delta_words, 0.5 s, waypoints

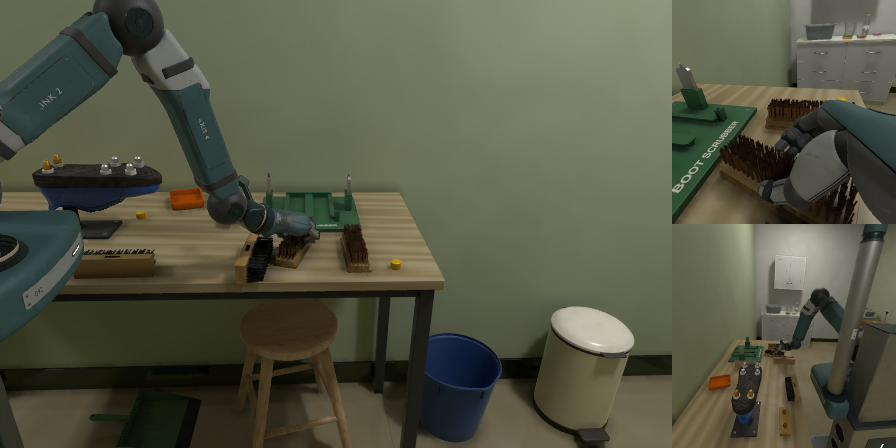R -80 482 1021, 5 71 70, 100 -4 -4, 37, tips 15 18 124, 21 72 125, 4 70 125. Base. Camera 522, 1 40 91, 100 -2 0

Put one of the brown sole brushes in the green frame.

R up 1 away 2 tipnear 9 ccw 5 close 15t500506499i500496499m500498499 B500500500
